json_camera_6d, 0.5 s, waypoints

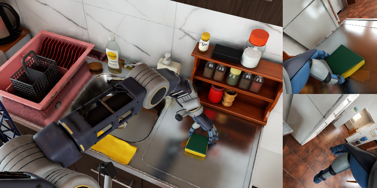R 1 287 481, 0 66 76, 91 32 -28, 81, tips 13 -10 103, 18 89 104, 3 90 105, -11 90 102. L 244 178 1116, -9 79 61, -91 -32 28, 63, tips 16 0 104, 18 -77 105, 4 -75 106, -12 -101 98. Camera 1835, 0 -66 -76
{"right": {"position": [0.001, 0.287, 0.481], "rotation": [0.425, -0.684, 0.593, 0.905, 0.321, -0.277], "gripper": 0.081, "thumb": [0.013, -0.010, 0.103], "index": [0.018, 0.089, 0.104], "middle": [0.003, 0.090, 0.105], "ring": [-0.011, 0.090, 0.102]}, "left": {"position": [0.244, 0.178, 1.116], "rotation": [-0.415, 0.529, -0.740, -0.905, -0.319, 0.280], "gripper": 0.063, "thumb": [0.016, 0.000, 0.104], "index": [0.018, -0.077, 0.105], "middle": [0.004, -0.075, 0.106], "ring": [-0.012, -0.101, 0.098]}}

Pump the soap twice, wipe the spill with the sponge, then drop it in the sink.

{"right": {"position": [0.000, 0.287, 0.481], "rotation": [0.425, -0.684, 0.593, 0.905, 0.321, -0.279], "gripper": 0.081, "thumb": [0.013, -0.010, 0.103], "index": [0.018, 0.089, 0.104], "middle": [0.003, 0.090, 0.105], "ring": [-0.011, 0.090, 0.102]}, "left": {"position": [0.201, 0.166, 1.128], "rotation": [-0.414, 0.535, -0.736, -0.906, -0.317, 0.279], "gripper": 0.049, "thumb": [0.016, -0.004, 0.105], "index": [0.018, -0.075, 0.106], "middle": [0.004, -0.074, 0.106], "ring": [-0.012, -0.101, 0.098]}}
